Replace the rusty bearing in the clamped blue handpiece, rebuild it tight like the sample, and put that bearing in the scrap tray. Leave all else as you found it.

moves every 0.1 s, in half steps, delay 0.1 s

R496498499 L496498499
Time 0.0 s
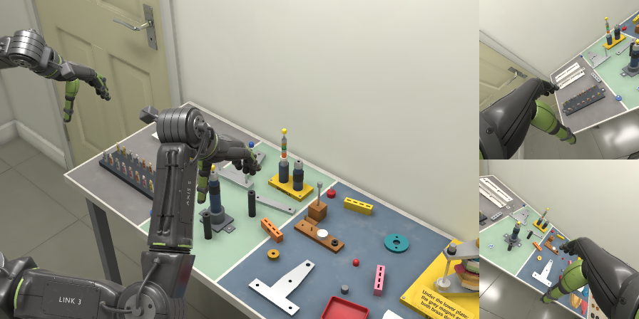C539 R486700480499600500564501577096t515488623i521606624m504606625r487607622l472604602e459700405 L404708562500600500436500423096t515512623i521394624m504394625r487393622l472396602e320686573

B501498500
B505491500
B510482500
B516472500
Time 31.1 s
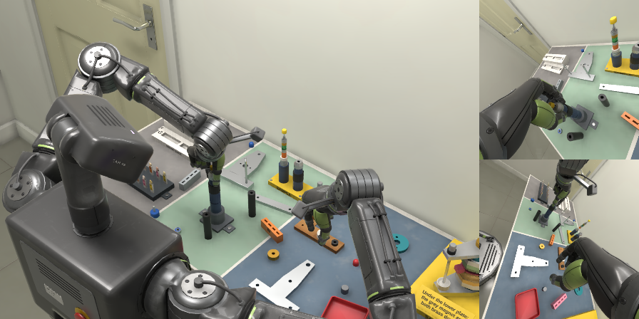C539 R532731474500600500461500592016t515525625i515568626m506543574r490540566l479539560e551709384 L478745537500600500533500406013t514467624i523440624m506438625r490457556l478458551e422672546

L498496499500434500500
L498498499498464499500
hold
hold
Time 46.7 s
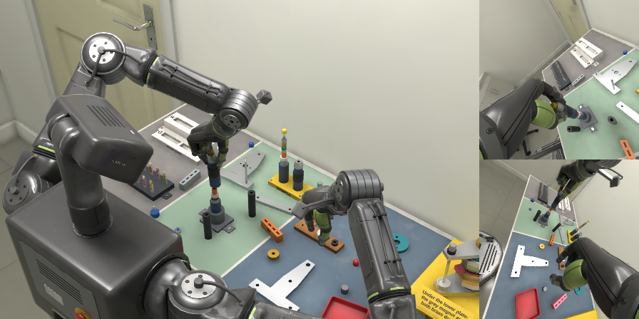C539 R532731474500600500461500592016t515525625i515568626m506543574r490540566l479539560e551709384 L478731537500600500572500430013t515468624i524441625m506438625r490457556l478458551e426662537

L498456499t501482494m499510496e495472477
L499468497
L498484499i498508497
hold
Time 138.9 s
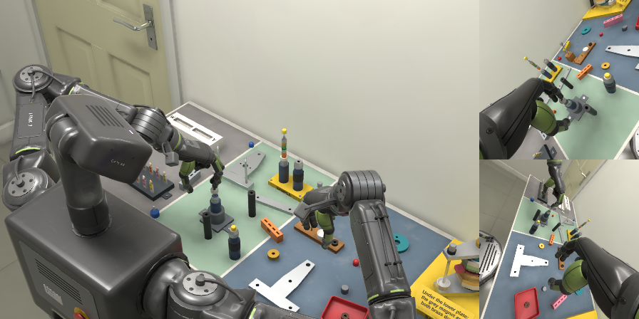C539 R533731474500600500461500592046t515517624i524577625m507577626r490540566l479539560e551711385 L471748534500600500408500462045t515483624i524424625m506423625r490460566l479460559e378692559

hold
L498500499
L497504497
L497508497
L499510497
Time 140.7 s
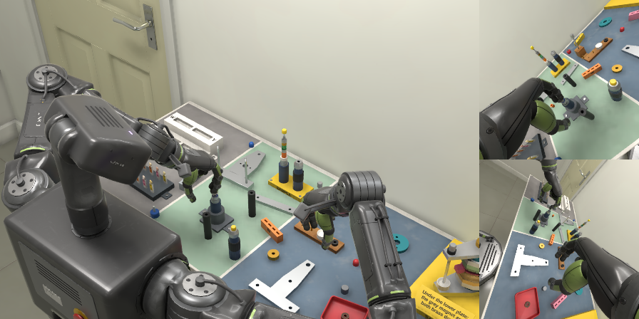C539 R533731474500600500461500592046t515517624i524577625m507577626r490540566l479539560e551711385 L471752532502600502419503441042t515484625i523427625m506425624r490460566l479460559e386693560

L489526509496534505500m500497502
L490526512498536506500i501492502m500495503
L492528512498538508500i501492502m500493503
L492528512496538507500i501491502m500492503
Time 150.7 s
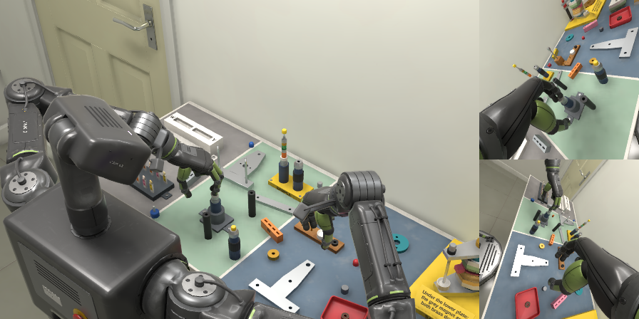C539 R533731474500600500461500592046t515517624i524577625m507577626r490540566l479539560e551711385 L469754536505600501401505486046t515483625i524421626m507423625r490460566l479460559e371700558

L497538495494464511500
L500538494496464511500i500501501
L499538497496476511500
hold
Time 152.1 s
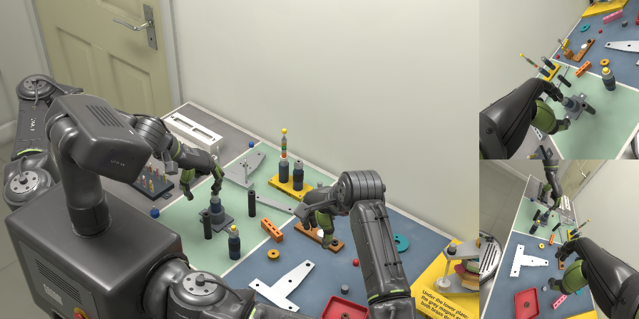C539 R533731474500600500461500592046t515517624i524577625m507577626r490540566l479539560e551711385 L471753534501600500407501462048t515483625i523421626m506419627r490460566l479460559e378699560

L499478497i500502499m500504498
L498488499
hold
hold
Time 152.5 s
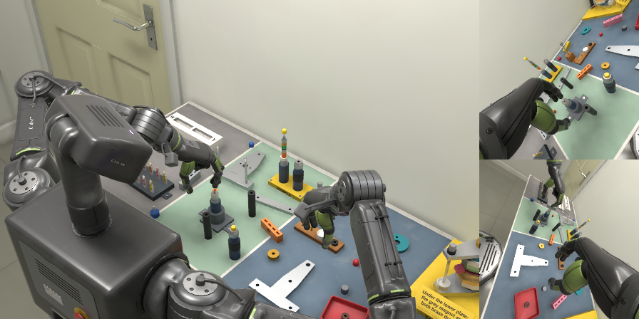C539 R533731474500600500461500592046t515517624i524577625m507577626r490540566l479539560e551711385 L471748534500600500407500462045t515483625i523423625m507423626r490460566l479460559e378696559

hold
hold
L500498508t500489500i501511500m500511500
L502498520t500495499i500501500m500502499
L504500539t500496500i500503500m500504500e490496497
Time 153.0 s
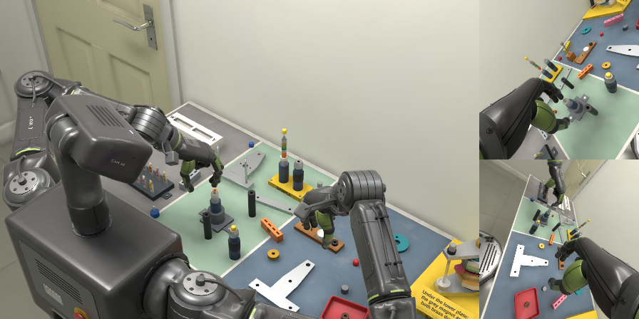C539 R533731474500600500461500592046t515517624i524577625m507577626r490540566l479539560e551711385 L471748535500600500408500462035t515479625i524429625m507428626r490460566l479460559e378696559

L507500557t500496500i500505500m500505500
L510498574t500497500i500504500m500504500
L513502584t500496500i500505500m500505500
L513514579t500494498m499503499
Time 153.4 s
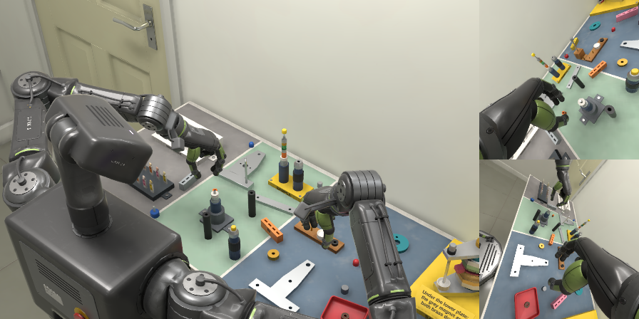C539 R533731474500600500461500592046t515517624i524577625m507577626r490540566l479539560e551711385 L474748549500600500407500462027t515475625i524432625m507432625r490460566l479460559e376697559

L511530566t501488497i499505499m499506498r500500497l500500498
L505554544t500497500i500501500m500501500r500499500l500501500
L501570523t500494499i500504499m500503499r500499498l500500499
L500572508t499506502i501498501m500497502r500500501l500500501e510526503
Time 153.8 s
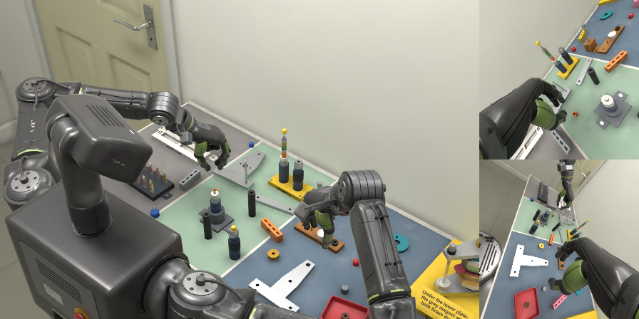C539 R533731474500600500461500592046t515517624i524577625m507577626r490540566l479539560e551711385 L476757561500600500407500462016t516467623i523435625m506436624r490460565l479461559e377701560

Re500496500 L497562501m500498501r500500501
L498542499
L498526499
L499512497
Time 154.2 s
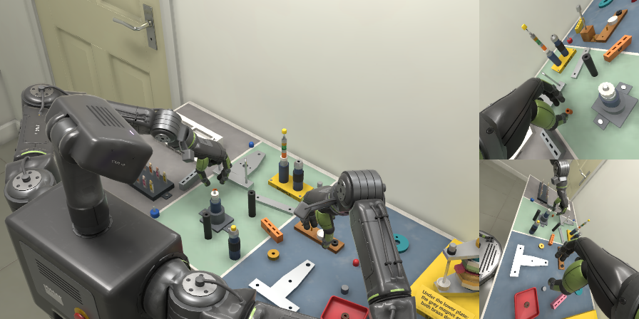C539 R533731474500600500461500592046t515517624i524577625m507577626r490540566l479539560e551711385 L476769562500600500407500462022t515472625i524434626m506434625r490460566l478461559e378706560

hold
hold
L498498499
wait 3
L496504499501500498500
L494510498501500496500
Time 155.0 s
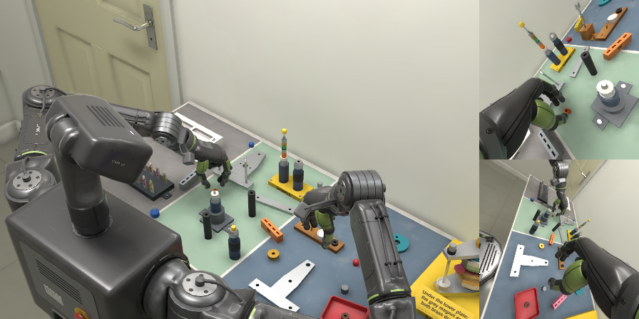C539 R533731474500600500461500592046t515517624i524577625m507577626r490540566l479539560e551711385 L476770562500600500407500462022t515472625i524434626m506434625r490460566l478461559e378707560

L494520498502500494500
L496526499504500493500
L496524499
L498516499
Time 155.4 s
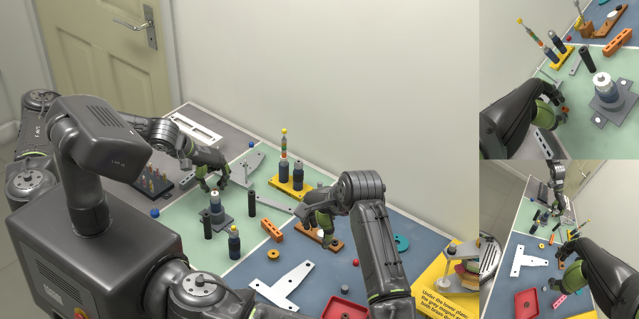C539 R533731474500600500461500592046t515517624i524577625m507577626r490540566l479539560e551711385 L476774562504600502408504462022t515472625i524434626m506434625r490460566l478461559e376710560

L498506499
L499500497
hold
hold
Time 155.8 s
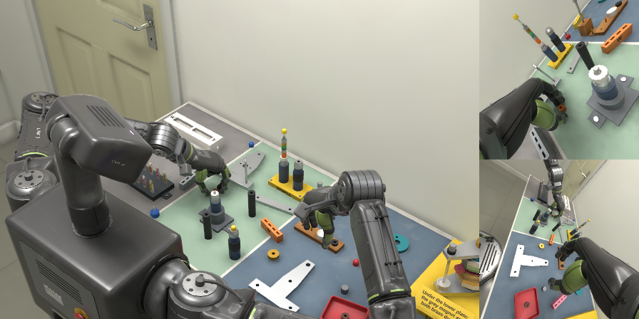C539 R533731474500600500461500592046t515517624i524577625m507577626r490540566l479539560e551711385 L476777562504600502408505462022t515472625i524434626m506434625r490460566l478461559e376711560

Lt500494500i500506500m500505500
hold
Lt500494500i500507500m500505500
Lt500495500i500507500m500505500
Lt500495500i500507500m500505500
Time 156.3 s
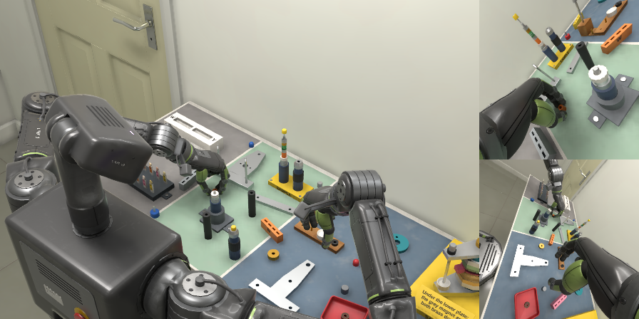C539 R533731474500600500461500592046t515517624i524577625m507577626r490540566l479539560e551711385 L476777562504600502408505462010t515466625i524441626m506440625r490460566l478461559e376711560

Lt500495500i499507500m500505500
Lt500500499i499503499
Lt501494498i499504498m500502499
Lt502489496i499505497m500503497r500500497l501500498
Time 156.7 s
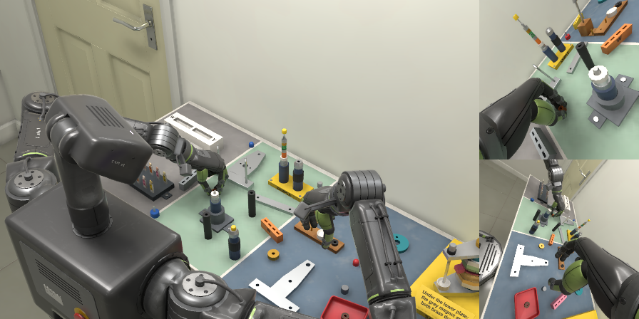C539 R533731474500600500461500592046t515517624i524577625m507577626r490540566l479539560e551711385 L476777562504600502408505462005t514465625i524446626m506444626r490460566l478461559e376711560

Lt502487496m500503498
Lm500504498r500500497l501499497
Li498506498r500500497
Lm499505498l501500498
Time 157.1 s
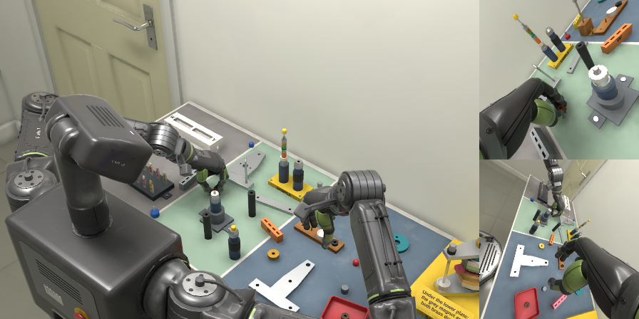C539 R533731474500600500461500592046t515517624i524577625m507577626r490540566l479539560e551711385 L476777562504600502408505462003t515463624i524445626m507443625r490460563l479460557e376711560

Lr500500497l500500498
hold
Lr500499497l500500498
hold
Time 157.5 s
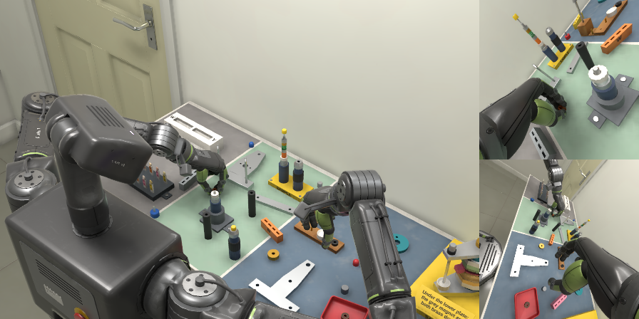C539 R533731474500600500461500592046t515517624i524577625m507577626r490540566l479539560e551711385 L476777562504600502408505462003t515463624i524445626m506443625r490459559l479460554e376711560

Lr500499497l500499498
L498492499
L498482499
L498466499r500499499l500499499
L498450499
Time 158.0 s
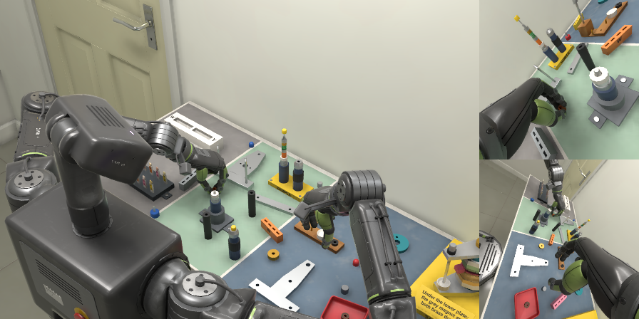C539 R533731474500600500461500592046t515517624i524577625m507577626r490540566l479539560e551711385 L476775562504600502408505462003t515463624i524445626m506443625r490459557l478459552e376710560

L500428500
L500410500e497458497
L500402494e495454496
L500402485e495460496
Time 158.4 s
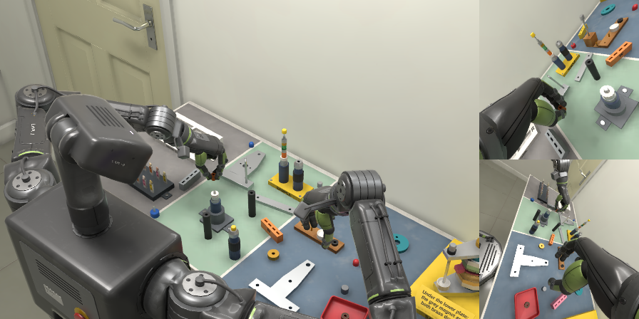C539 R533731474500600500461500592046t515517624i524577625m507577626r490540566l479539560e551711385 L476761562504600502408505462003t515463624i524445626m506443625r490458556l478458551e375704559

L502420467e505468497
L503446444498500499500e509474499
L504472422
L505488411
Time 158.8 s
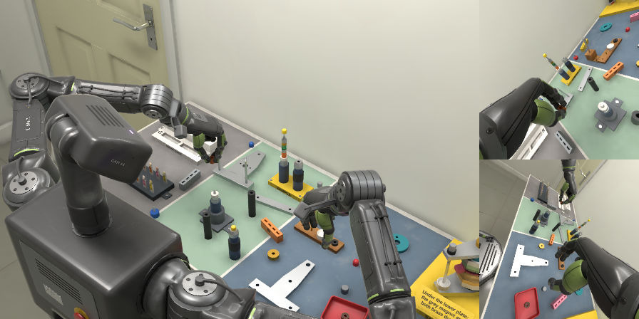C539 R533731474500600500461500592046t515517624i524577625m507577626r490540566l479539560e551711384 L476745555505600502408505462003t515463624i524445626m506443625r490458556l478458551e375697559

L504500420
L503506438
L501516465
L498520485t501490497r499499499
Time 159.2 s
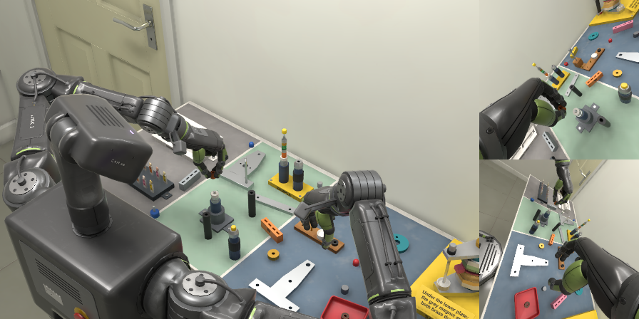C539 R533731474500600500461500592046t515517624i524577625m507577626r490540566l479539560e551711385 L477744539505600502408505462003t515463624i524445626m506443625r490458556l478458551e380695560

L497514495
hold
hold
hold
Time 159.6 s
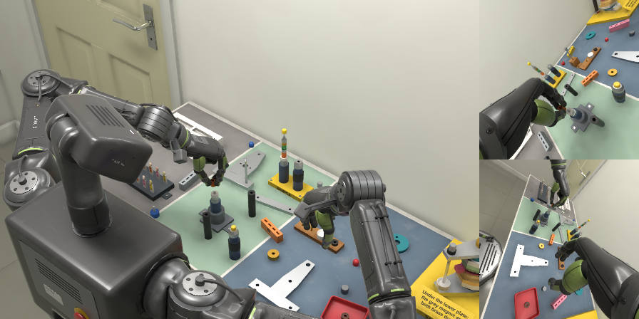C539 R533731474500600500461500592046t515517624i524577625m507577626r490540566l479539560e551711385 L477747537505600501408505462003t514463624i524446626m506443625r490457556l478458551e381696560

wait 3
L500504500503500499500
L501510498
L499516496503500499500
L499518497
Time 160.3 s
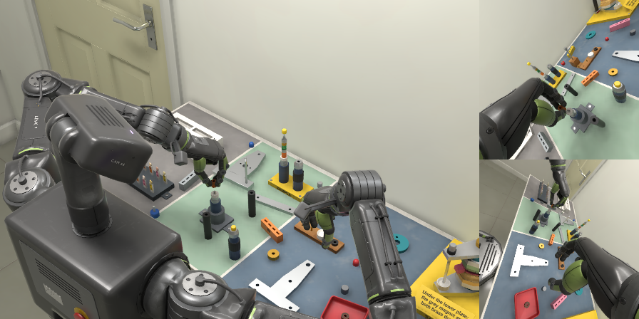C539 R533731474500600500461500592046t515517624i524577625m507577626r490540566l479539560e551711385 L477748537505600503408506462003t514463624i524446626m506443625r490457556l478458551e382697560

L498514499
L498508499
hold
hold
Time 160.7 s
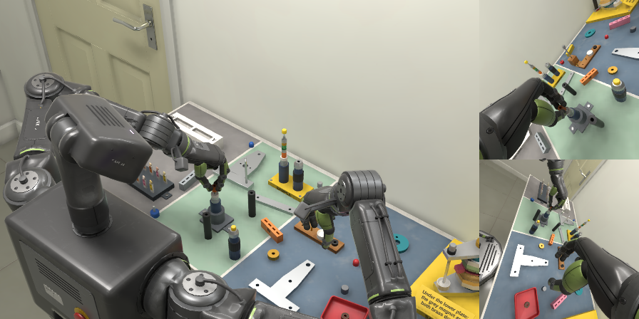C539 R533731474500600500461500592046t515517624i524577625m507577626r490540566l479539560e551711385 L477751537506600503408506462003t514463624i524446626m506443625r490457556l478458551e382699560

hold
L498500499t502485495i498508497m500507497
L496502499t502483494i498509497m500508496
L496504499500492500500
L496506499500476500500
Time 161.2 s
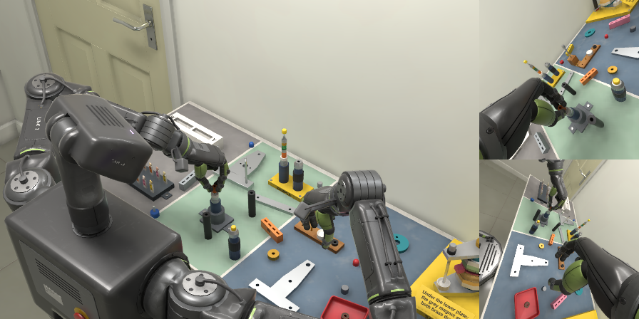C539 R533731474500600500461500592046t515517624i524577625m507577626r490540566l479539560e551711385 L477752536506600503408506462002t514462624i524446626m506443625r490457556l478458551e382699560

L496506499500460500500i498509496
L498504499500450500500
L498504499502454501500
L498504499502466501500
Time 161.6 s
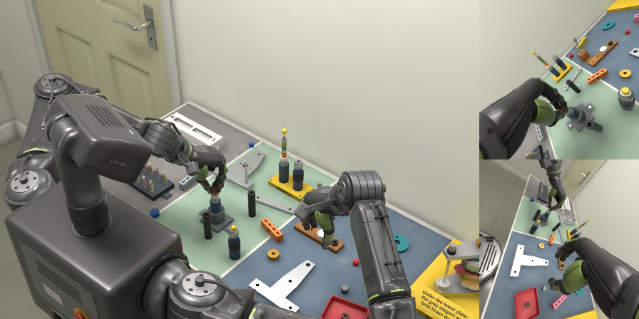C539 R533731474500600500461500592046t515517624i524577625m507577626r490540566l479539560e551711385 L477752536505600504420507440002t514462624i524447625m506444625r490457556l478458551e389699561

L496504499499494502500
L496504499499530502500
L496506501500560500500
L494506500500580500500
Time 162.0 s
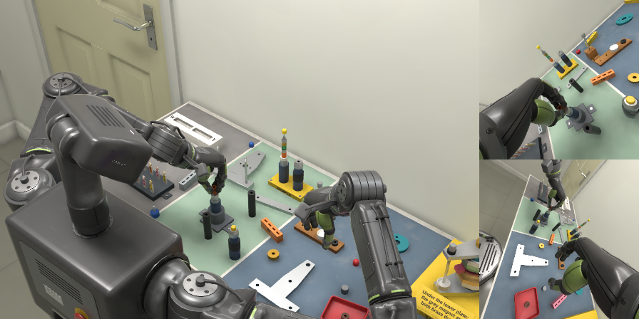C539 R533731474499600500461500592046t515517624i524577625m507577626r490540566l479539560e551711385 L477753536504600505423507437001t513462624i524447625m506443625r490457556l478458551e391699561

L495504503498584499500
L497504503498578499500
L499502502501556498500
L500502500501526498500
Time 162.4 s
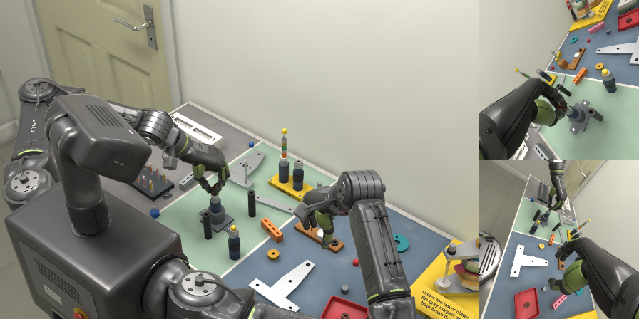C539 R533731474500600500461500592046t515517624i524577625m507577626r490540566l479539560e551711385 L477753536506600502401506489001t515461624i524447625m506443625r490457556l478458551e378701560

L498504499498490499500
L499506497498456499500
L499506497500432500500
L501504498499418502500m500510496
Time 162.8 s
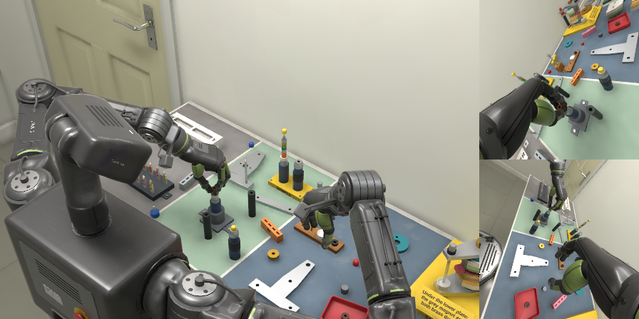C539 R533731474500600500461500592046t515517624i524577625m507577626r490540566l479539560e551711385 L477753536506600502401507486001t514461624i524448625m506443625r490457556l478458551e378702560

L501504498500426500500
L500504500502448501500i498505498m500511495
L497504501500480500500
L497504501500512500500
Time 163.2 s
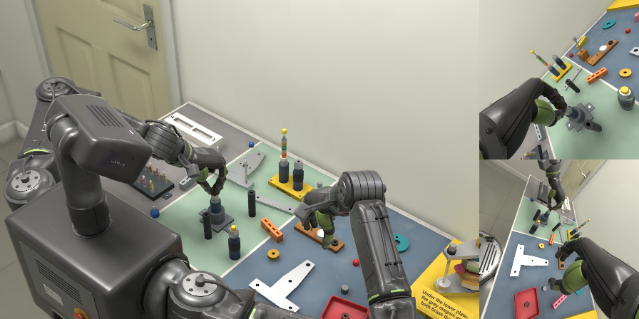C539 R533731474500600500461500592046t515517624i524577625m507577626r490540566l479539560e551711385 L477753536505600505420507441000t512461624i524450624m506442626r490457556l478458551e389702561

L496504501500532500500t505485495
L496506501500540500500
L497506501500532500500
L497504501500516500500
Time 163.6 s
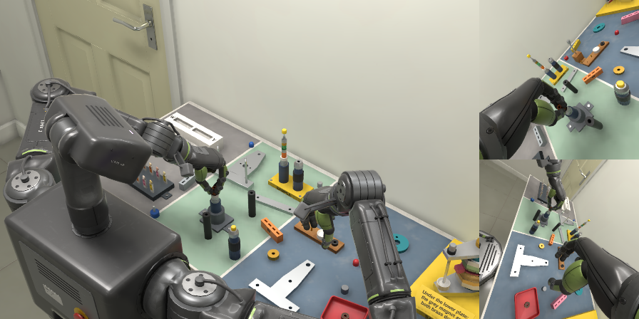C539 R533731474500600500461500592046t515517624i524577625m507577626r490540566l479539560e551711385 L477753536506600504411507456000t514461624i524448625m506442625r490457556l478458551e384703561

hold
hold
hold
L498498499
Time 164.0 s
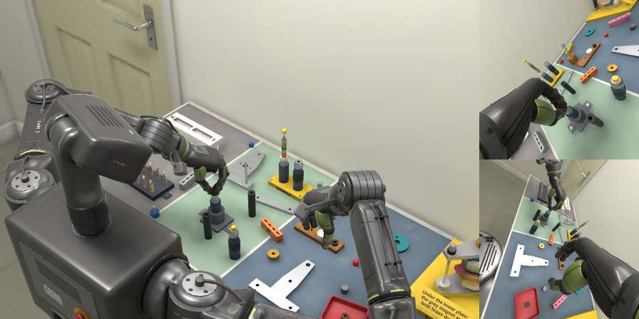C539 R533731474500600500461500592046t515517624i524577625m507577626r490540566l479539560e551711385 L477753536506600504408507462000t515461624i524448625m506442625r490457556l478458551e382703561

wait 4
Lt501493498i499503499m500505498
Lt500501500i500501500m500501500
Lt500502500i500498500m500498500
Lt500504500i500496500m500496500
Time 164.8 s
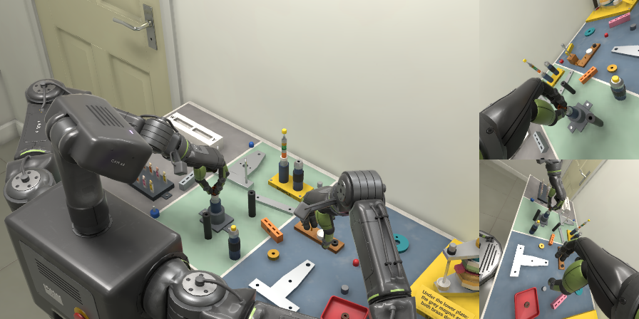C539 R533731474500600500461500592046t515517624i524577625m507577626r490540566l479539560e551711385 L477753536506600504408507462002t515461624i525447625m506442626r490457556l478458551e382703561

Lt500510500i501487500m500490499r500501502l500501501
Lt500510500i501486500m500490499r500502506l501502505
Lt500507500i499488500m500494500r500501504l500501503
Li498497500m500501500r501503504l501501505
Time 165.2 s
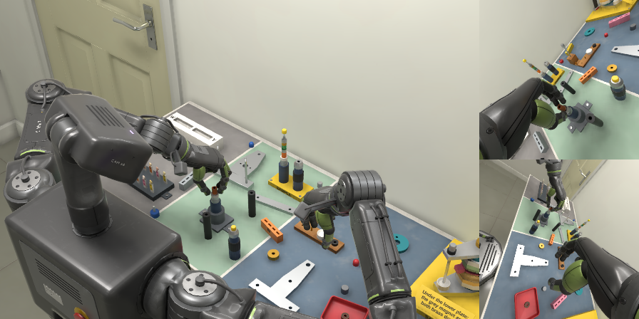C539 R533731474500600500461500592046t515517624i524577625m507577626r490540566l479539560e551711385 L477753536506600504408507462023t515471624i526434625m506432625r490459559l478460554e382703561

Lr500501505l501501504
L498498499i500502500
Lr500499503l500500502
Li500501500r500500502l500500501
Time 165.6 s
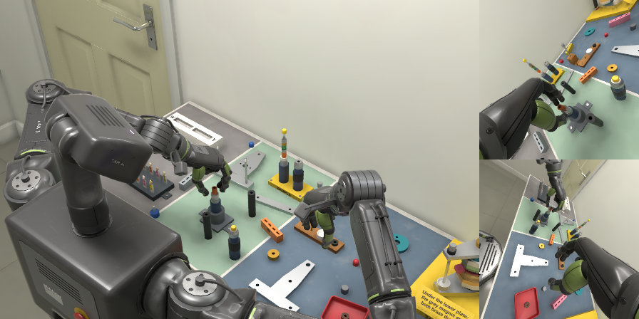C539 R533731474500600500461500592046t515517624i524577625m507577626r490540566l479539560e551711385 L477753536506600504408507462024t515473624i524433625m506434625r490460564l479461558e382703561

Lr500500501
L498494499
L498488499
L498478499499500502500
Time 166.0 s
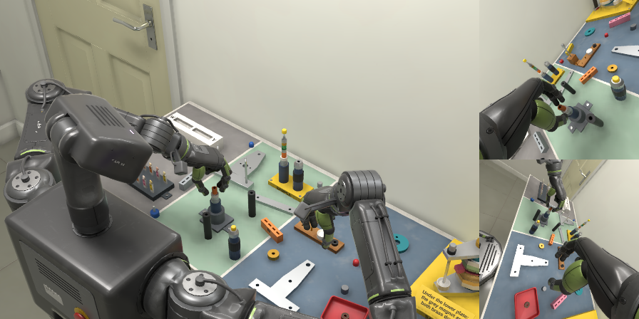C539 R533731474500600500461500592046t515517624i524577625m507577626r490540566l479539560e551711385 L477753537506600504408507462023t515473624i524434625m506434625r490460566l478461559e382703561

L500468500497500503500
L502468501496500505500
L502480501495500509500
L502490501496500507500
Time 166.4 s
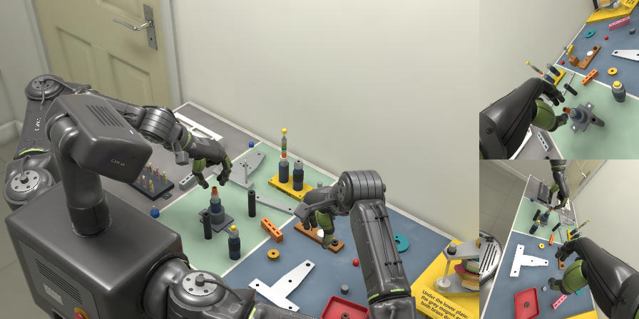C539 R533731474500600500461500592046t515517624i524577625m507577626r490540566l479539560e551711385 L477748537503600502408503462023t515473624i524434625m506434625r490460566l478461559e383700561

L500496500497500503500
hold
hold
hold
hold
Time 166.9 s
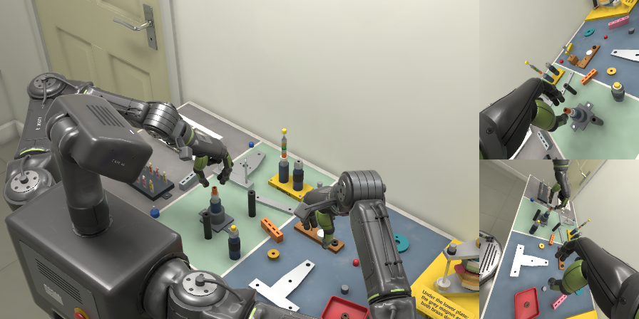C539 R533731474500600500461500592046t515517624i524577625m507577626r490540566l479539560e551711384 L478747537500600500408500462023t515473624i524434625m506434625r490460566l478461559e384699561

L500498492t500504500i500495500m500496500
L506498481
L511498464
L517498447i500499500
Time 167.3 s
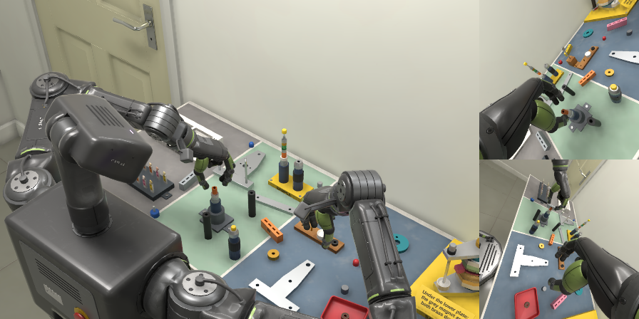C539 R533731474500600500461500592046t515517624i524577625m507577626r490540566l479539560e551711385 L479747534500600500408500462030t515476624i524430625m506431625r490460566l478461559e386699561

L524498430e565484500
L530498419e581480494
L530496417
L526498422
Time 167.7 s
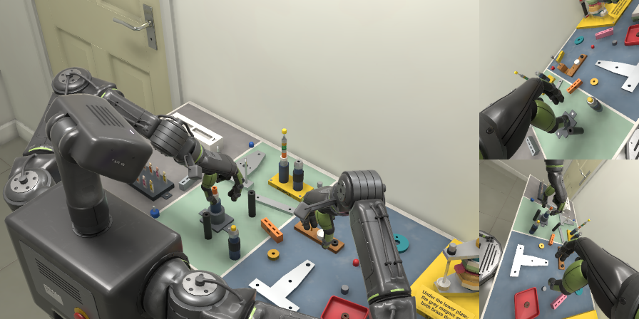C539 R533732474500600500461500592046t515517624i524577625m507577626r490540566l479539560e551711385 L484747519500600500408500462032t515476624i524429625m506430625r490460566l478461559e399696560

L520504437
L512510456
L505516477
L500516492
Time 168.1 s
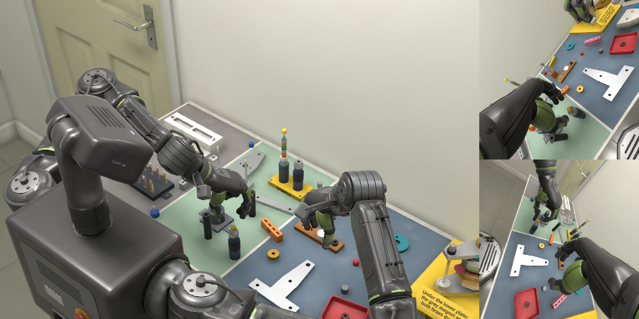C539 R533731474499600500461500592046t515517624i524577625m507577626r490540566l479539560e551711385 L488749506500600500408500462032t515476624i524429625m506430625r490460566l478461559e414695557

L498510499
hold
hold
hold
hold
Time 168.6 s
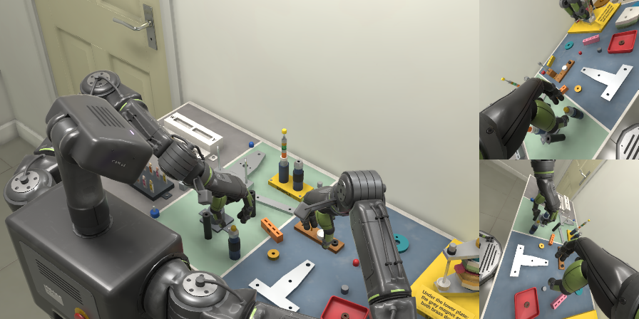C539 R533731474500600500461500592046t515517624i524577625m507577626r490540566l479539560e551711385 L488751506500600500408500462032t515476624i524429625m506430625r490460566l478461559e416696557

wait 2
L496504499501500498500
L496512499501500496500
L496524501502500494500
L497534501504500493500
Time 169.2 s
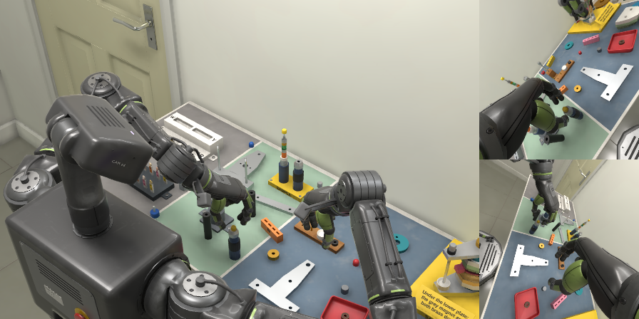C539 R533731474500600500461500592046t515517624i524577625m507577626r490540566l479539560e551711385 L488753506502600500408502462032t515476624i524429625m506430625r490460566l478461559e416697557

L498540499e506520502
L498540499
L498530499
L496518499
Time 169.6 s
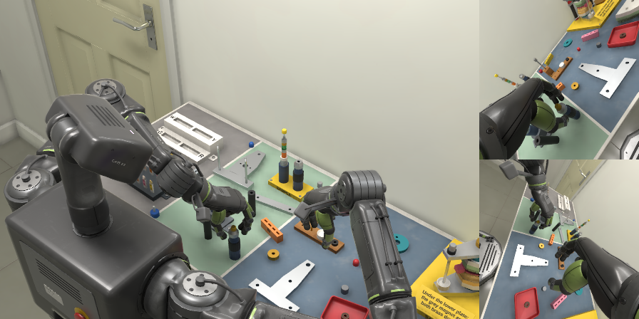C539 R533731474500600500461500592046t515517624i524577625m507577626r490540566l479539560e551711385 L489761506504600502408505462032t515476624i524429625m506430625r490460566l478461559e417702557

L496508499
hold
hold
Lt500495500i500504500m500504500
hold
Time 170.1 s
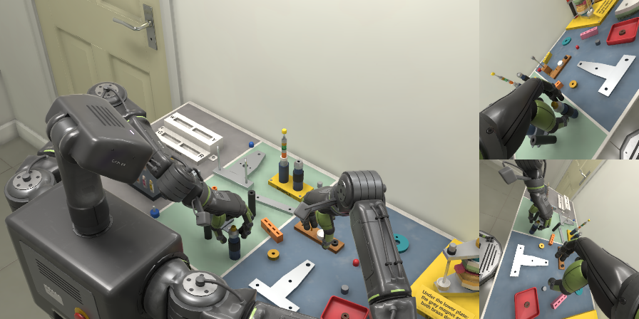C539 R533731474500600500461500592046t515517624i524577625m507577626r490540566l479539560e551711385 L488763506504600502408505462032t515476624i524429625m506430625r490460566l478461559e417704557

Li500504500m500504500
Lt500496500i500504500m500504500
Li500504500m500504500
Lt500497500i500504500m500504500
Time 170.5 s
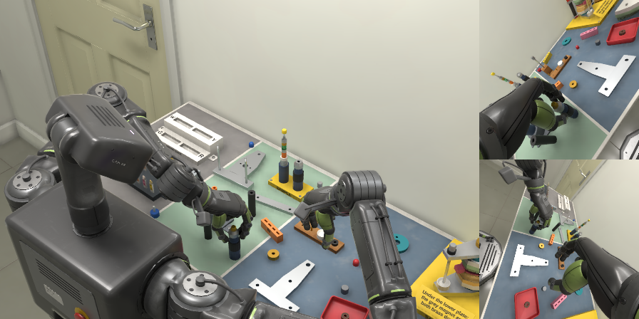C539 R533731474500600500461500592046t515517624i524577625m507577626r490540566l479539560e551711385 L488763506504600502408505462021t515471624i524434625m506435625r490460566l478461559e417704557

Lt500497500i500504500m500505500
Lt500501500i500504500m500499500
L497498501i500504500m500499500
Lt500498500i499500500m500502500
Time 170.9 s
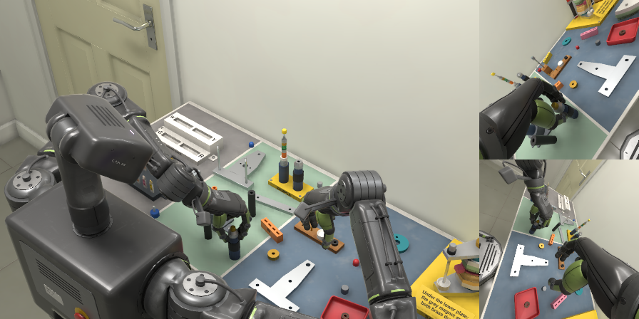C539 R533731474500600500461500592046t515517624i524577625m507577626r490540566l479539560e551711385 L488763506504600502408505462017t515470625i524439625m506438626r490460566l478461559e417704557

Lt501492498i499501499m500505499r500500499
Lt501490498i499502499m500506498r500500497l501500497
Lt500492498m500504498
Lt500492498i500504499m500505498r500500497
